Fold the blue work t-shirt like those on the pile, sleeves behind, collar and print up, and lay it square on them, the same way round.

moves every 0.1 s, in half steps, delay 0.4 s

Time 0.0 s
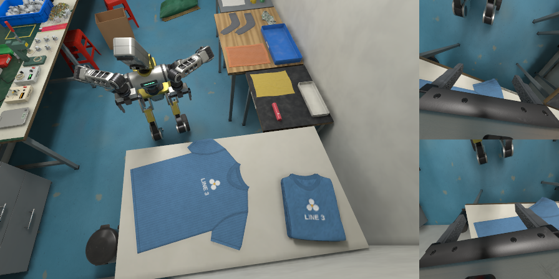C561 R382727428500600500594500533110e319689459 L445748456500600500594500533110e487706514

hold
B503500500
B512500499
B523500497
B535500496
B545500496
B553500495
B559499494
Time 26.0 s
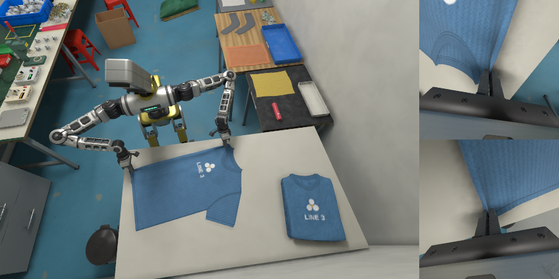C561 R365799358510593464526463411003e291724380 L515799401510593464474538589005e522733491

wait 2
R500500500500500500540 L500500500500500500540
R500500500500500500540 L500498500500500500540
R500500500500500500535 L502498501500500500540
hold
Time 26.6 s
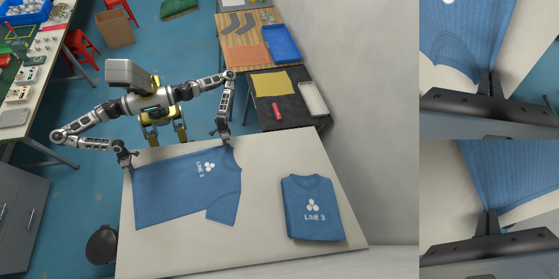C561 R365800358510593464526463411003e291725380 L515800402510593464474538589005e522733492

hold
hold
hold
hold
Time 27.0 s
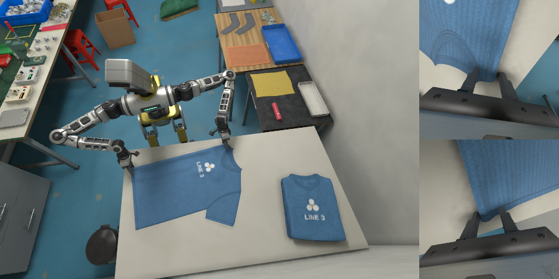C561 R365799358510593464526462411048e291724380 L515799402510593463474538589049e522733492

R499496504503500503500 L499498502503500500500
R498486506507500504500 L500488503509500502500
R499472504513500503500 L502472501513500503500
R499462504517502505500 L500460500517500505500
R500452497520500504500 L501452496522500506500
R503444487520500504500 L503444487522500506500
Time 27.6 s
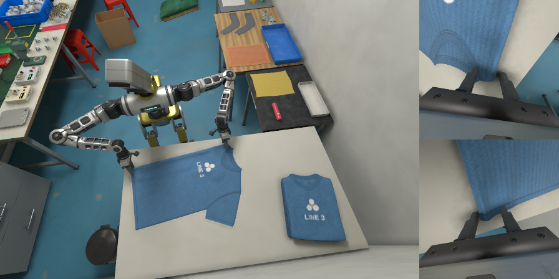C561 R365799359509593465526464410049e291724380 L515799402510593465474536590049e522733492

R507446477519500506500 L505446476519500506500
R509454471516500506500 L509454468516500506500
R513466464514500505500 L512464462513500503500
R514474457510500504500 L513472455509500502500
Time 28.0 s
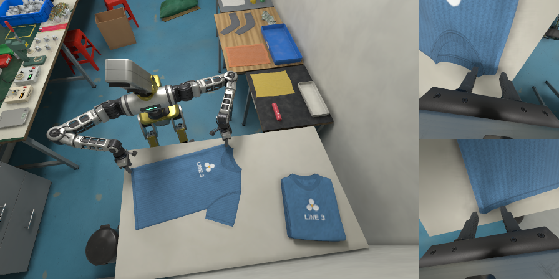C561 R365788358506598479526479406049e291719380 L515788401506598480473521594049e525731483

R516480448509500502500 L515480447509500502500e508470433
R516484442507500501500 L516484442509500502500e507468432
R517488438506500502500 L519488439507500501500e501466429
R517492441506500502500 L519494439506500502500e498476432
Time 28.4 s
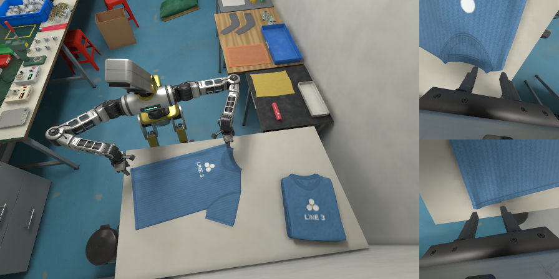C561 R367780351503599489527489404049e295715377 L517780395503599490473511596049e528727473

R519496442506500502500 L520496441504500501500e494478434
R517502441504500501500 L518502444504500501500e492482437
R515506444 L516506445e490492438
R514508451503500500500 L515510449503500500500
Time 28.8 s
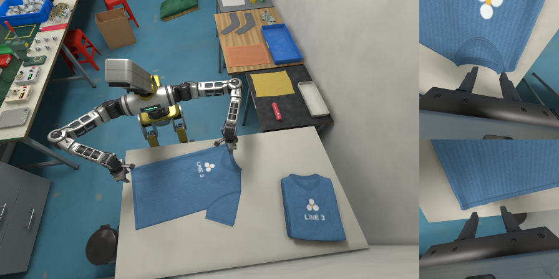C561 R371777337501600496527495404049e305712369 L521777380501600496472504596049e529719454

R513508458 L513510458503500500500
R509510468 L509508468
R506506481500500500500 L506506481
hold
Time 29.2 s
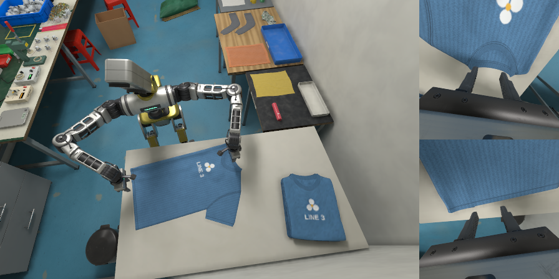C561 R374777326500600498527498404049e311712365 L524778370501600499472501596049e528716444

hold
L500500500
hold
hold
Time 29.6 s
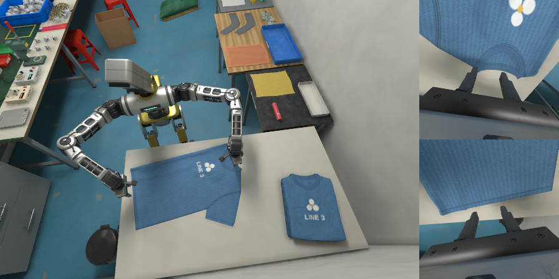C561 R375779321500600500527500404049e316713362 L526779364501600500472500596049e526716436

B502500500
B505500500
B507500500
B508500500
B509500500
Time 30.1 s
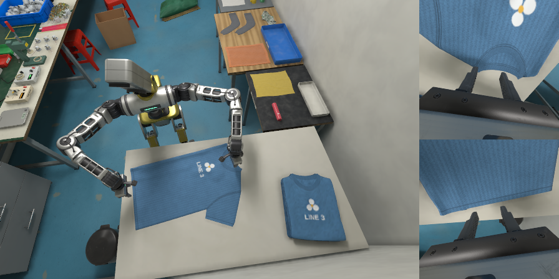C561 R375779321500600499527499404049e317713362 L526779364501600500472500596049e526716436

B509500500
B508500500
B506500500
R500500500 B504500500
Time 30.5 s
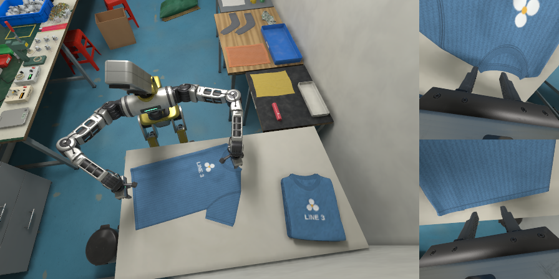C561 R376779318500600499527499404049e318713358 L527779361501600500472500596049e527716432

hold
hold
hold
hold
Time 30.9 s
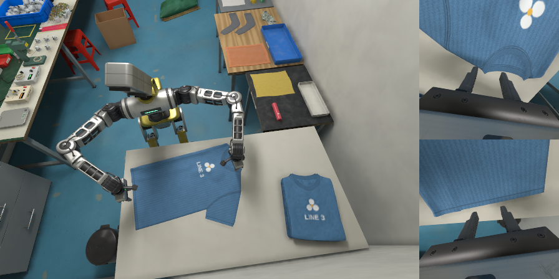C561 R377779315500600499527499404049e318713355 L528779358501600500472500596049e527716429

hold
hold
hold
hold
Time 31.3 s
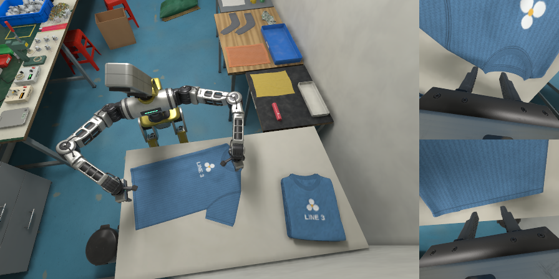C561 R377779314500600499527499404049e318713355 L528779357501600500472500596049e527716429

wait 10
R504504493 L502504491
R509508484 L505508483
R514514472 L505514473
R516518466 L506520466
R518526465 L509526463
R518530465500498500500 L509530465
R512534471 L507532471
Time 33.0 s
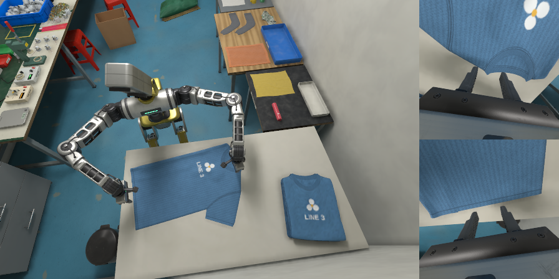C561 R379780311500600500527499404049e321714354 L529781354501600500472500596049e526717426

R510536477 L505534476500500500500
R506538481 L506538481
R506540484 L505542486
R504542490 L504542490
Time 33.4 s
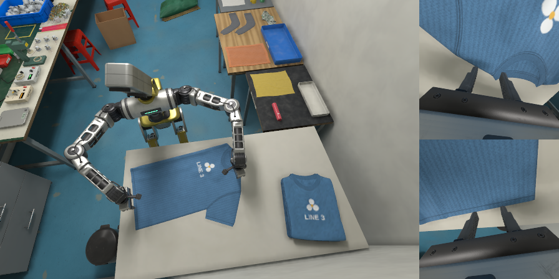C561 R382787304500600500528500404049e329718350 L530787347500600500472500596049e523720418

R504540493500500500500 L501538493
R500534494 L503532497
R500524497 L501524498
R500512500
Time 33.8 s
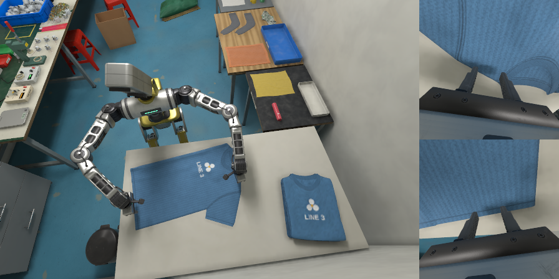C561 R383794301500600500528500404049e332722349 L531795343500600500472500596049e521723414

L500502500
L500500500
hold
hold
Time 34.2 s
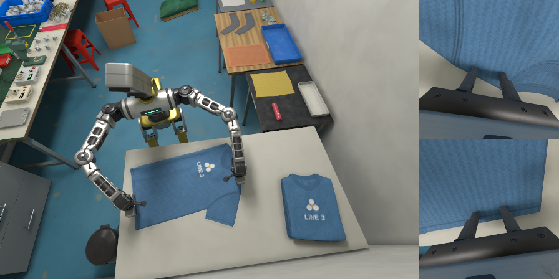C561 R383801300500600500528500404049e334726349 L531801343500600500472500596049e520727411

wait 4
R500502500 L500502497
L500504497
R500504500 L500506500
R500504500 L500506503
R500504500 L500508500
L500510500
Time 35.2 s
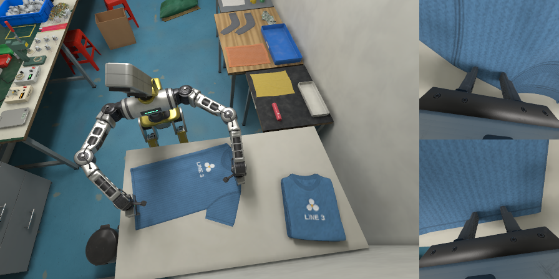C561 R383801300500600500528500404049e334726349 L531801342501600500472500596049e519727411

R500504500
hold
R500504500
R500506500 L500508503
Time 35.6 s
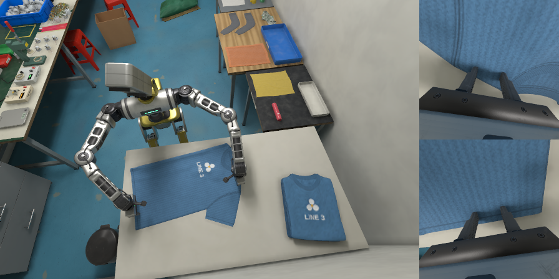C561 R383802300500600500528500404049e334726349 L531802342501600500472500596049e519728411

hold
R500506500 L500508500
hold
hold
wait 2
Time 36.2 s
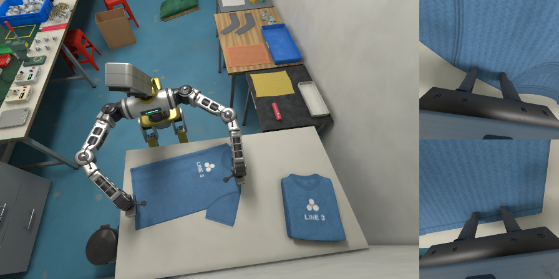C561 R383802300500600500528500404049e334727349 L531802342501600500472500596049e519728411

R500506500500500500490 L500508500502500501490
R500508500500500500490 L500508500502500501490
R500506500502500501490 L500508503500500500490
R500506500502500501490 L500508503500500500490
R500508500500500500490 L502510501500500500490
R498506499500500500490 L500510500500500500490
R498506499500500500490 L502508501500500500490
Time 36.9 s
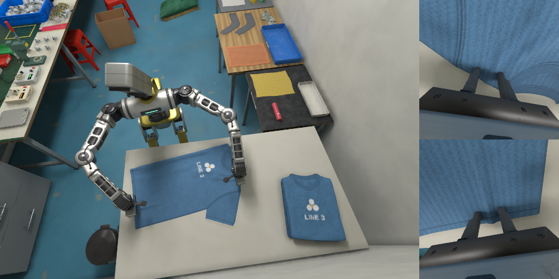C561 R383802300500600500528500404032e334727349 L531802342500600500472500596039e519728410

R500506500500500500490 L502508501503500500490
R500506500500500500493 L502510501503500500491
R498508499502500501494 L500510500500500500495
L500508500500500500495
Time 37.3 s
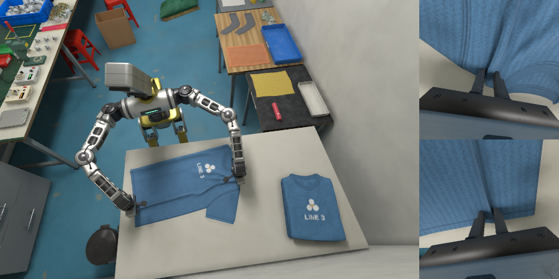C561 R384802300500600500528500404013e335727348 L531802342500600499472501596019e519728411

hold
L500510503
R498506499500500500490
L500508503502500501490
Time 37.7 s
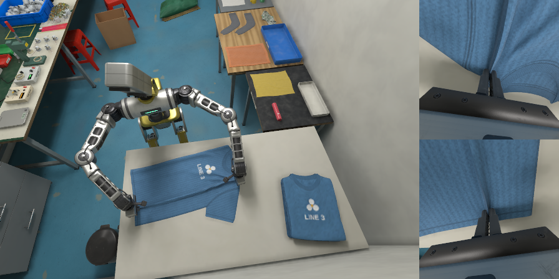C561 R384802300500600500528500404004e335727348 L531802342500600499472501596005e519728411

R498508499
hold
L500510500
hold
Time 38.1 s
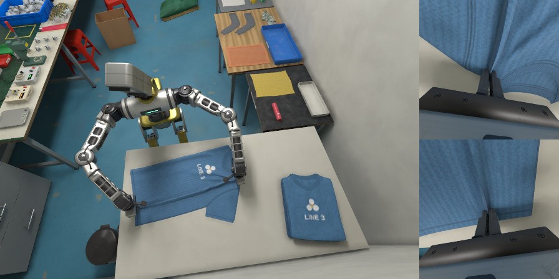C561 R384802300500600500528500404003e335727348 L531802342500600499472501596004e519728411

hold
hold
hold
hold
Le503520508
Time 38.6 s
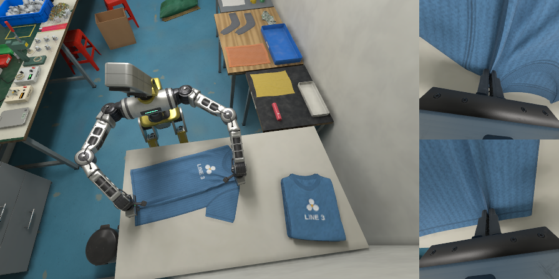C561 R384802300500600500528500404003e335727348 L531802342500600500472500596004e519728411

Le506532511
Le508540512
Le505544515
hold
L500510503e505550512
Le503594521
Le497584516
Le492560509
Le492540501
R499506502 L502508504
R496500507 L501502511501500498500
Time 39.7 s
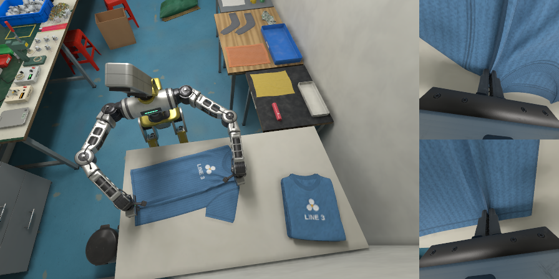C561 R384802300500600500528500404003e334727349 L531802342500600500473500596004e520736413

R493490517 L498492520
R490478523 L495480527
R488468529 L492470530
R488464535 L491466535
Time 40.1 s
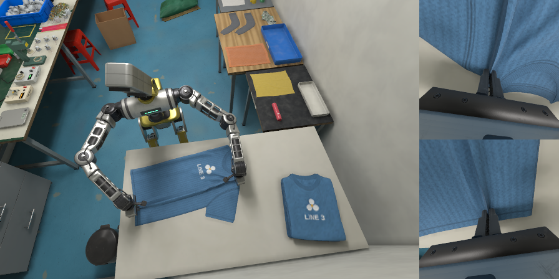C561 R383802300500600500528500404003e334726349 L531801343500600500472500596004e519744414

R487462536 L490464539
R487462536499502502500 L491462540
R487462536 L490462539
R488462538 L490462539
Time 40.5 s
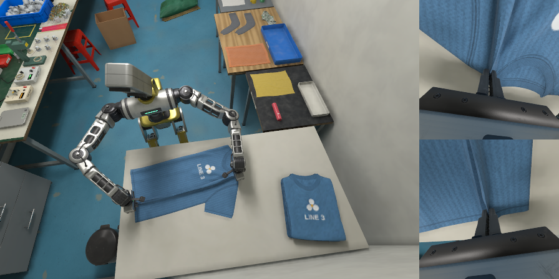C561 R381796307500600500528500404003e327722351 L530796349500600500472500596004e523743422

R488462538 L490462539500500500500
R488462538500500500500 L490460536498500499500
R488462538497500500500 L490462536498500499500
R488462538497500500500 L488462538497500500500
